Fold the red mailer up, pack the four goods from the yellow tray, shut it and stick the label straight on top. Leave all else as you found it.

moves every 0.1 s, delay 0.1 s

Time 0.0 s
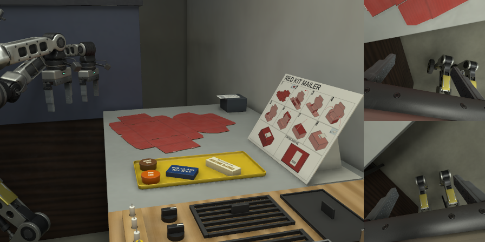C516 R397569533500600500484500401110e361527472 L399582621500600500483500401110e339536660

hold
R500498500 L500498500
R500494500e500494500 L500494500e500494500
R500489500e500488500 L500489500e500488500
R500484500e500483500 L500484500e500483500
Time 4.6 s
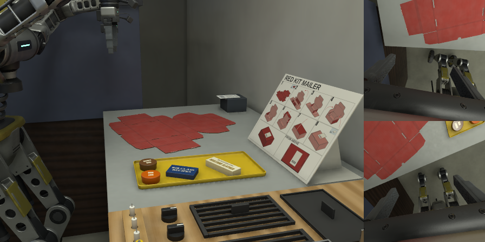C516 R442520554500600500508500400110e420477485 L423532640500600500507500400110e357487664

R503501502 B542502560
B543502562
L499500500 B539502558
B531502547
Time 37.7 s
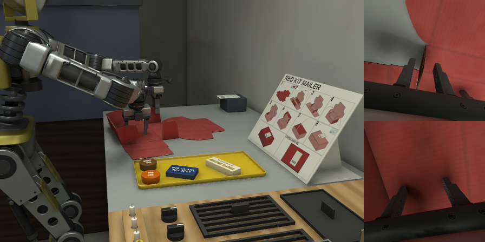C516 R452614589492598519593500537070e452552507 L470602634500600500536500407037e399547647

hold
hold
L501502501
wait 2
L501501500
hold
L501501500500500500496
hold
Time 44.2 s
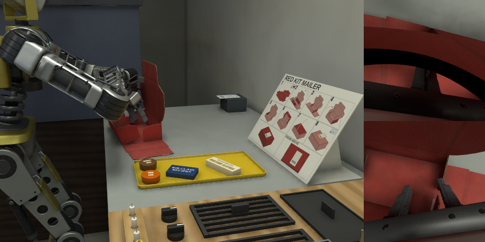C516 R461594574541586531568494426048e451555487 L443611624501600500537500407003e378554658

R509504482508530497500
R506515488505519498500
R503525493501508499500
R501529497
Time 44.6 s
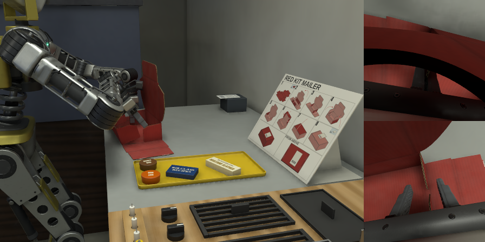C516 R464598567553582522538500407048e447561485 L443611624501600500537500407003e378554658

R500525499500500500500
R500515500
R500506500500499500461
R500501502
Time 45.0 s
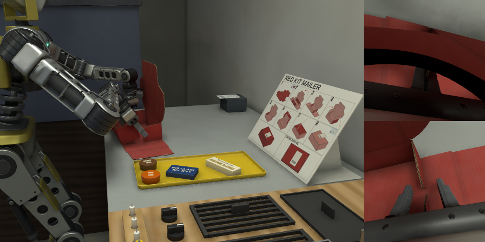C516 R464606567553582521537500407048e444565483 L443611624501600500537500407003e378554658

R500500502500500500500
R500500502
hold
hold
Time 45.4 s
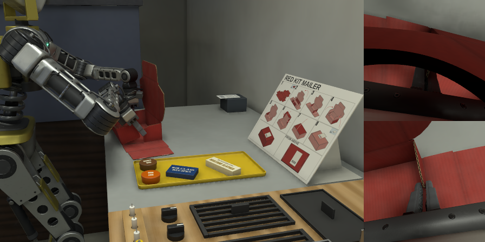C516 R464606567553582522537500407008e444565484 L443611624501600500537500407003e378554658

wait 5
R501501501e503497501
hold
hold
hold
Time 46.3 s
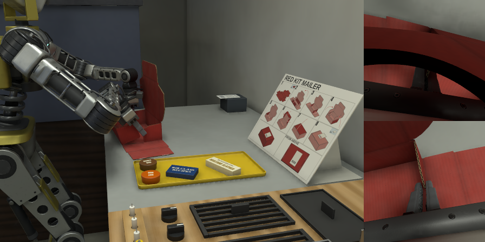C516 R464606567553582522537500407008e445564484 L443611624501600500537500407003e378555658

R501500500500500500497
hold
R500501500500500500497
hold
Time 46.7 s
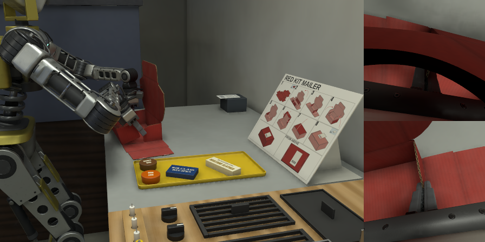C516 R464606567553582521537500407002e445564484 L443611624501600500537500407003e378555658

hold
R500501501500500500507
R501502501
R502505501
R504508501
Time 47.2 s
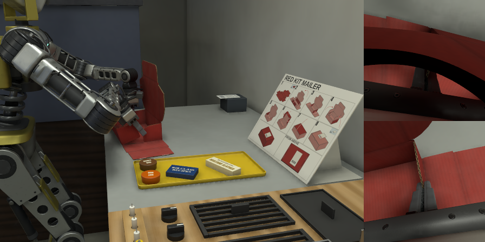C516 R464606567553582521537500407002e445564484 L443611624501600500537500407003e378554658

R505511501
R506514501500500500507
R506516502500500501500
R506516501
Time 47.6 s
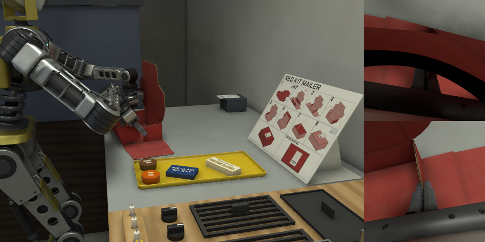C516 R465607568554581522537500407003e444565484 L443611624501600500537500407003e379554657

R506515501
R504511501
R504511501500500500500
hold
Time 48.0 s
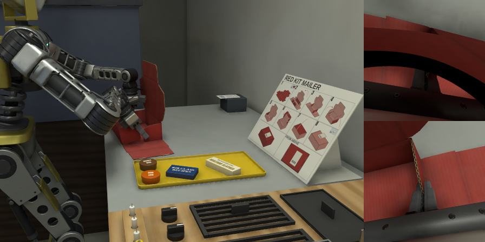C516 R466610568553582521537500407003e444565485 L443611624501600500537500407003e379555657

hold
hold
R502509500500500499509
R502510500
hold
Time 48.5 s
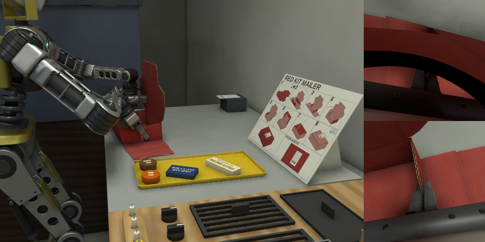C516 R466611568552583520537500407003e444565485 L443611624501600500537500407003e379555657

R500508499501500498500
hold
R500508499
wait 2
R502508500
R504508500
hold
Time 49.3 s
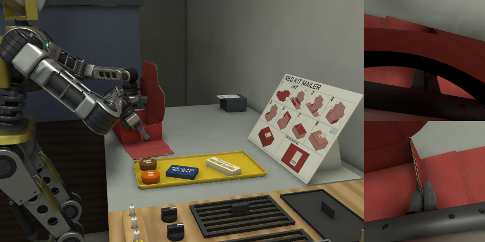C516 R467611569552583521537500407003e444565485 L443611624501600500537500407003e379555657

L499505499
R501507500
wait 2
L501501500500500500500
hold
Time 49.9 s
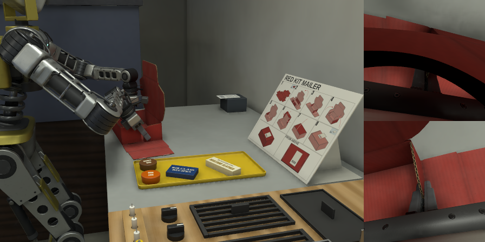C516 R468611569552583520537500407003e444565486 L443611624501600500537500407003e379555657

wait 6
R500506499500500498490 L500500500500500500527
hold
hold
hold
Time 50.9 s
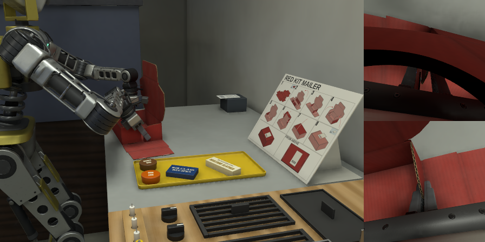C516 R468611569552583520537500407002e444565486 L443611624501600500537500407030e379555657

hold
L500495500
L500485500500501501500
L500470500
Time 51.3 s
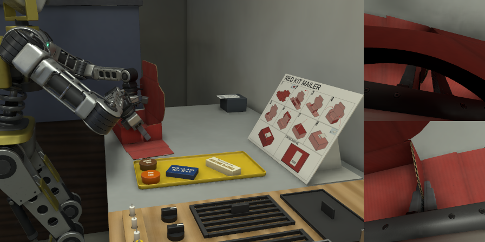C516 R468611569552583520537500407002e444565486 L443610624501600500537500407030e379554658

L500455500500500500494
R500506499502500499500 L496457511497500499500
R501506499503500499500 L490471528492500497492
R501506499504500499500 L486489543488500496500
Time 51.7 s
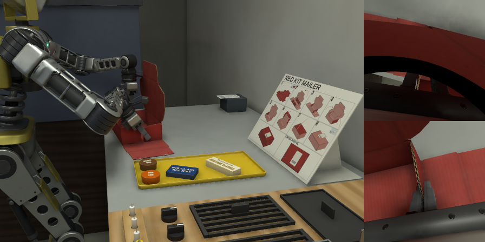C516 R468611569552583521537501407002e444565485 L442594626501600499536498407024e379549661

R501506499505500500500 L484501549486500495493
R501506499505500500500 L483507551485499495500
R501506499505500500500 L482508552486499495493
R501506500504500499500 L483511551486500495500
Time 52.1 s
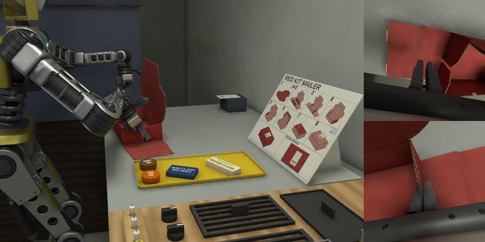C516 R468611569550583525537506407002e443565483 L435592646508597479536477409007e359542669

L485514547487500494500
L489523536491500496500
L492533523496500498500
L497536510
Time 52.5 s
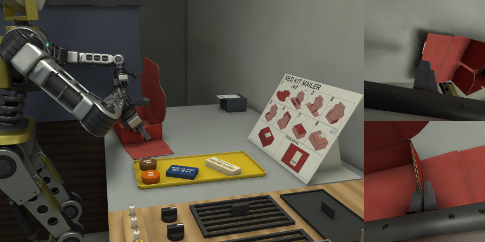C516 R468611569549583527536509407002e443565481 L428599665516591462534458416000e350540670

L500532502
L503522493
L506510485e504503499
L507495483501500501500e502495502
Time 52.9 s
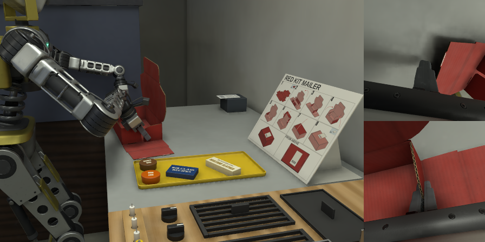C516 R468611569549583527537509407002e443565481 L428612667516590460533457416000e352545668

L506480486e499492503
R500506500500500498500 L505468487504500501500
R500506500499500497500 L507462481507501503522
R500506500498500497500 L509461477510501505500
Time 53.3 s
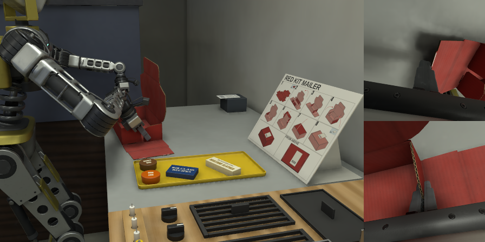C516 R468611569550583526536508407002e443565482 L430604661515592464534461415000e351542669

R500506500498500497500 L510462475512500506540
R500506500498500497500 L511466472514500506521
R500506500498500497500 L512470469515500506523
R500506500498500497500 L513477465514500506500
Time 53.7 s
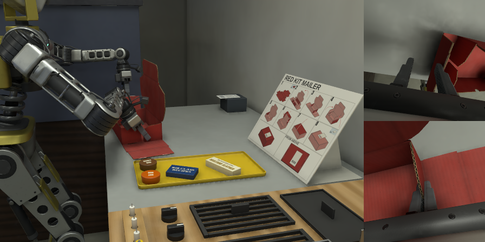C516 R468611569551583522536502407002e444565484 L434588651508598481536479409043e358539670

L514485463513500505513
L515497462509500504500
L515510463504500502505
L513520467
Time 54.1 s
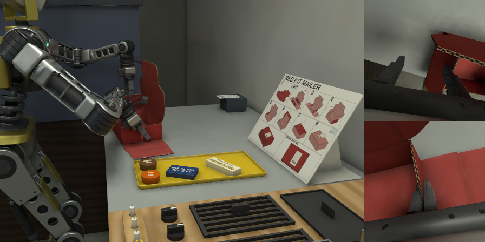C516 R468611569552583521537500407002e444566485 L440581636501600499537499407075e375542665

L511526471
L509530477501501500500
L507533483501501501491
L504533491502500501500
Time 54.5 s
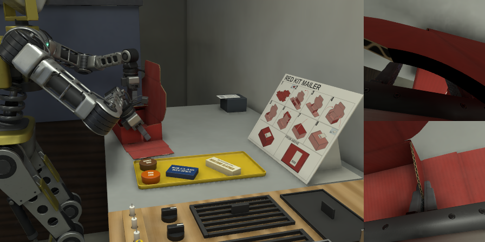C516 R468611569552583521537500407002e444565485 L445591623500600501537501407080e383549658

L500532499503500502486
L499529504503500501500e498505498
L497527507502500501481
L497522510499500500500
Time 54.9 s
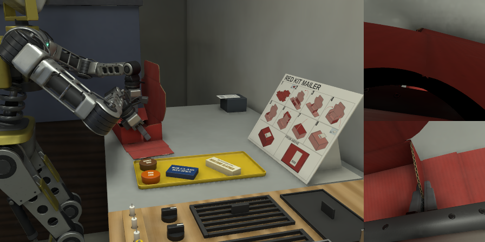C516 R468611569552583521537500407002e444565485 L446604621499600504537504407057e384553655

L497519510495500499490
L497512509496500498462
hold
hold
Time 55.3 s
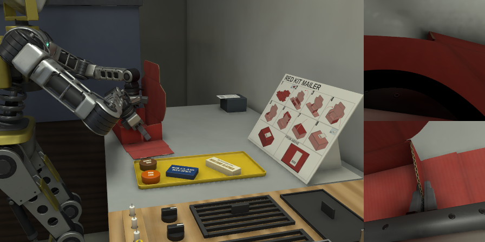C516 R468611569552583521537500407002e444565485 L444611625500600500537500407009e380554657

L500501501500500500500
hold
L500501501500500500510
L501501501501500495506
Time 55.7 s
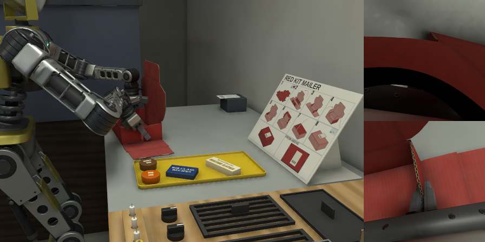C516 R468611569552583521537500407002e444565485 L444611625500600500537500407008e380554657

L501500502504500488500
L501499503507500483500
L501499503508500480500
L502498502508500481500
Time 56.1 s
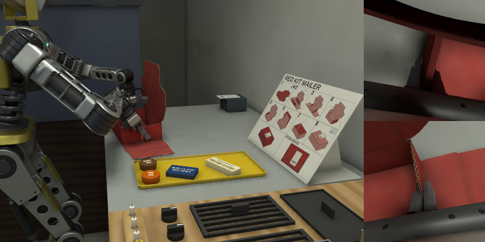C516 R468611569552583521537500407002e444565485 L444612625515599506537500407015e374554659

L501498502507500483493
L501498502505499488500
hold
R501507499 L502501503502500496500
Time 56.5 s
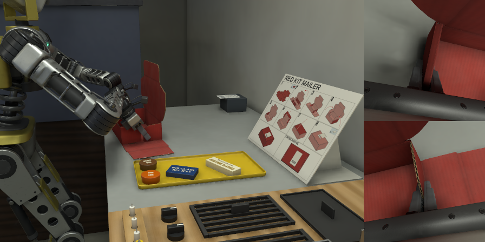C516 R468611569552583521537500407002e444566486 L444611625538591515537500407009e367555661

L502505503503500494500
L501508504503500492500
L500512505503500492500
L500515505503500492500
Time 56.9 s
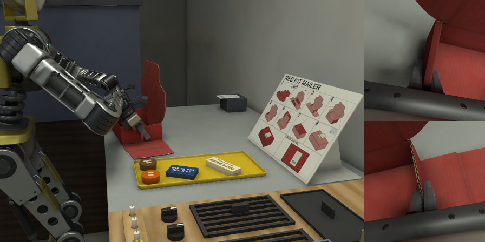C516 R468611569552583521537500407002e444565486 L445611626545588518537500407009e364556661

L499518506504500491500
L498519505503500492500
hold
L497514503501500497500
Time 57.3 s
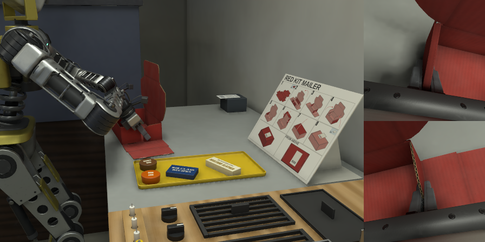C516 R468611569552583521537500407002e444565486 L446611626550584520537500407009e363557661

L497507501500500500500
L498503500500500500500
hold
hold
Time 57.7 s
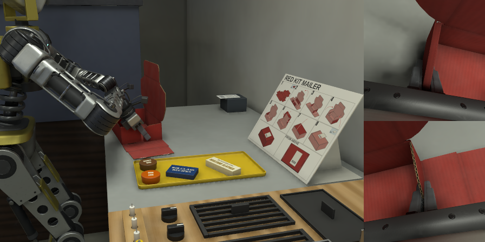C516 R468611569552583521537500407002e444566486 L445611626548586519537500407009e363557661

L499503501501501498500
L498501504503500500500
L497501506506500502500
L497503507506500501500
L498506508506500499500
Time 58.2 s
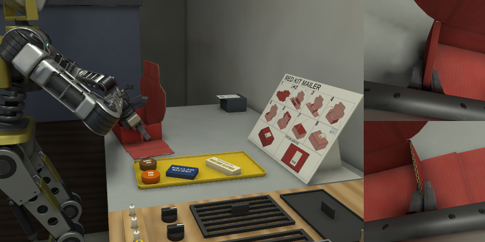C516 R467611569552583521538500407002e444566485 L444611626547586521537502407010e364557661

L498510509
L498514509506499497500e498502500
L498517510506499495500e495504499
L498519510507499495500
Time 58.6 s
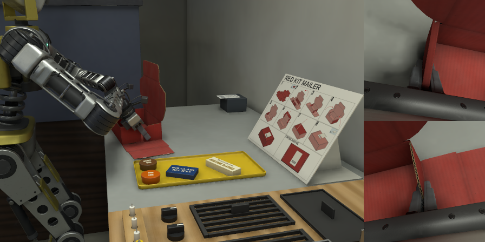C516 R467611569552583521538500407002e444566486 L444611626548585521536503407010e364556661

L497520510507499496500
hold
hold
L497520508505499497500
L497520507504499496500
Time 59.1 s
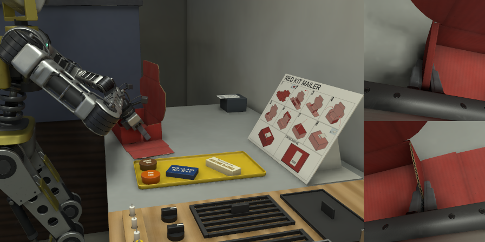C516 R467611569552583521537500407002e444566486 L445611626550584522536503407010e363556661

L498520506503499496500
L498520505503499496500
L499520504503499496500
L499520503502500496500
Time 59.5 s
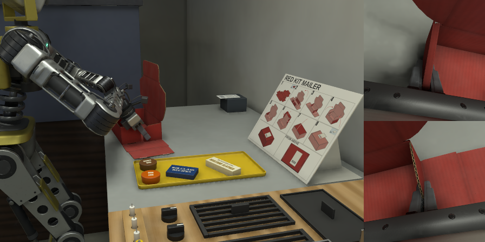C516 R467611569552583521537500407002e444566486 L445611626550584521537501407009e363556661

L499520502501500495500
L500520501
hold
hold
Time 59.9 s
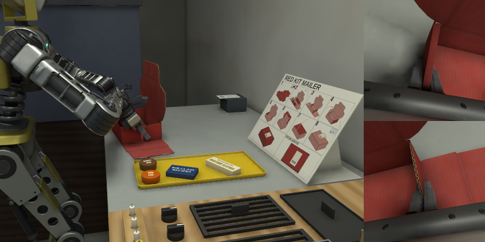C516 R467611569552583521537500407002e444566486 L445611626551584521538500407009e363557661

hold
L501502501500500500500
hold
hold
hold
